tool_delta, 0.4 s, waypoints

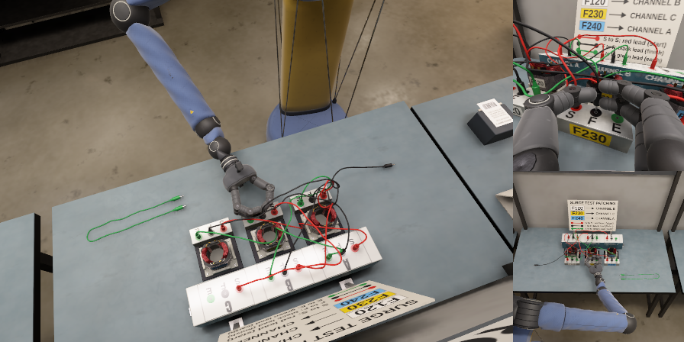R -25 913 335, 54 7 -84, -84 -4 -54, 3, tips 0 -14 159, 15 9 160, -15 12 161. Base. Camera 992, -4 89 46, 100 5 0

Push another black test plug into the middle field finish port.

R492500500500500500498t500514491i500490494m500487493 B500500500
